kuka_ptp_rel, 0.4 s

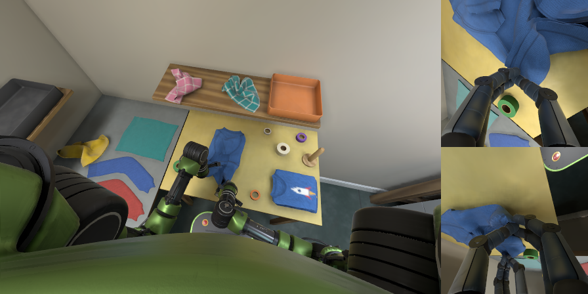R joints -72 -21 113 -55 -84 -69, 293 26 50, 34 24 -91, -84 50 -19, 0, tips 0 -1 141, 12 6 145, -12 4 143. L joints -18 -15 119 11 -113 36, 388 132 75, 44 7 -89, -86 -25 -45, 0, tips 0 3 145, 12 1 145, -12 -7 148. Torso joints 670. Base. Camera 94 8 876, 45 6 -89, 13 -99 0

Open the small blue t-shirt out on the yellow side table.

L: PTP_REL {A1 0.74, A2 -1.69, A3 1.98, A4 -1.27, A5 0.02, A6 -5.33}
